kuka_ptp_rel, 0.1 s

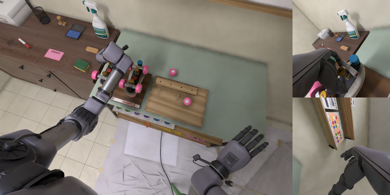R joints -26 0 136 123 21 -151, 444 -256 299, 75 -49 -44, 58 16 80, 96, tips 15 -12 123, 26 105 124, 5 106 125, -16 106 122, -40 102 103. L joints 18 14 81 -22 -91 76, 505 475 157, 1 -1 -100, -16 -99 1, 17, tips 16 -24 108, 23 -69 109, 5 -44 74, -11 -40 66, -27 -38 59. Torso joints 602. Base. Head 33 69. Camera 207 30 869, 30 20 -93, 54 -84 0

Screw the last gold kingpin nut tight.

R: PTP_REL {A1 0.02, A2 0.10, A3 0.01, A4 0.02, A5 0.07, A6 0.04}
L: PTP_REL {A1 3.42, A2 -0.73, A3 -5.07, A4 -0.71, A5 -4.31, A6 8.65}
L: GRIP(16.4)
